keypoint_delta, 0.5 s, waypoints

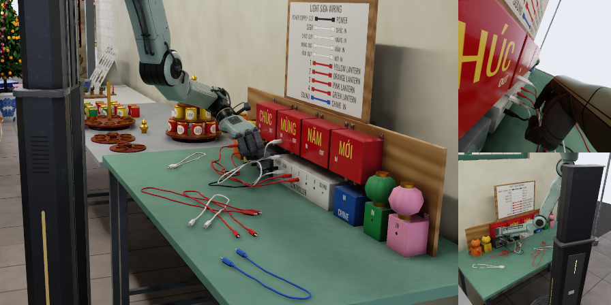R 95 474 1863, 36 91 -19, 31 -31 -90, 9, tips 22 36 128, 24 75 130, 8 52 90, -13 48 80. Base. Camera 546, 0 23 97, 100 -2 0

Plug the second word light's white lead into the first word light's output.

R501500501502497494498502507t501505501i501494500m500500500r500500500 B500500500
